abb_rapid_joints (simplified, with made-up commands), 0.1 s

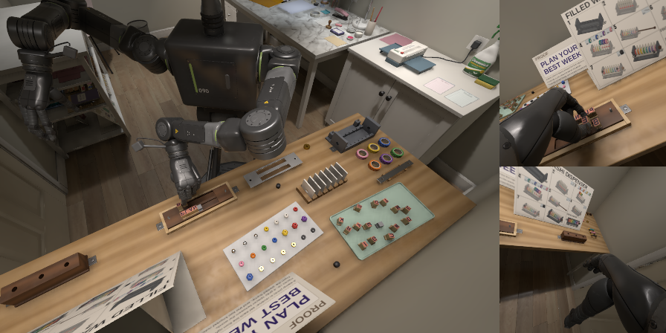R joints 57 114 -33 131 98 -64 29, 318 -400 241, 0 0 -100, 100 0 0, 96, tips 15 -12 123, 21 106 124, 4 106 125, -13 107 122, -28 104 102. L joints 97 -1 -108 107 53 -108 152, 423 -42 61, 29 -6 -95, -75 -63 -19, 3, tips 16 -34 124, 16 -59 125, 7 -45 63, -10 -43 56, -22 -42 51. Torso joints 277. Base. Camera 721 218 694, -58 -9 -81, -15 99 0
T_ROB_R: MoveAbsJ [56.7,113.5,-33.3,131.1,98.2,-64.4,29.0], v10, fine, tool0;
T_ROB_R: g_MoveTo 96.0;
T_ROB_R: Set_thumb [14.9,-12.1,123.1];
T_ROB_R: Set_index [21.1,105.7,124.2];
T_ROB_R: Set_middle [4.0,106.4,125.3];
T_ROB_R: Set_ring [-12.5,106.7,121.6];
T_ROB_R: Set_little [-28.1,104.4,102.2];
T_ROB_L: MoveAbsJ [96.6,-1.4,-108.0,107.4,53.3,-107.5,152.4], v10, fine, tool0;
T_ROB_L: g_MoveTo 3.2;
T_ROB_L: Set_thumb [15.5,-33.7,124.2];
T_ROB_L: Set_index [16.3,-58.8,125.4];
T_ROB_L: Set_middle [6.5,-44.9,63.0];
T_ROB_L: Set_ring [-10.4,-43.2,55.7];
T_ROB_L: Set_little [-21.9,-41.9,51.1];
Set_torso [277.2];
Set_base [0.0,0.0,0.0];

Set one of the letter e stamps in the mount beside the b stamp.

T_ROB_R: MoveAbsJ [56.7,113.5,-33.2,131.0,98.4,-64.6,28.9], v10, fine, tool0;
T_ROB_R: Set_thumb [14.9,-12.0,123.1];
T_ROB_R: Set_index [21.1,105.6,124.2];
T_ROB_R: Set_ring [-12.6,106.7,121.6];
T_ROB_L: MoveAbsJ [95.2,-1.5,-108.5,107.0,52.1,-107.6,152.6], v80, fine, tool0;
T_ROB_L: g_MoveTo 0.0;
T_ROB_L: Set_thumb [17.1,-44.4,121.1];
T_ROB_L: Set_index [17.9,-48.8,121.8];
T_ROB_L: Set_middle [6.5,-44.9,62.9];
T_ROB_L: Set_ring [-10.6,-43.5,55.5];
T_ROB_L: Set_little [-21.2,-41.0,51.8];
Set_torso [276.3];
Set_base [0.0,0.1,0.0];
